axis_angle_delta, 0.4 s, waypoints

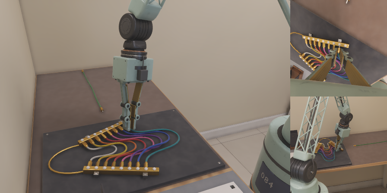R 555 -301 41, 15 23 -96, -91 -34 -22, 11. Base. Camera 751 384 547, -31 -82 -48, -94 34 2

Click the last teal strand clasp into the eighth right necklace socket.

position: 0.6 -1.6 0.0; rotation: -0.26 -0.71 0.65 0.3; gripper: 0.0
base: 0.0 0.0 0.0
